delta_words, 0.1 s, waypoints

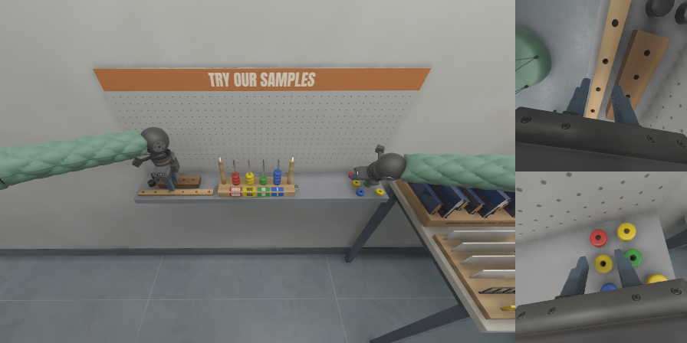R 421 624 605, 0 82 57, 100 0 0, 41. L -333 611 557, 0 100 0, 0 0 100, 34. Base. Head 0 44. Camera 672, 0 70 72, 100 0 0

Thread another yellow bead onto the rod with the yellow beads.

R down 24 tipaway 0 L right 0 tipaway 0 B500501500 E501500
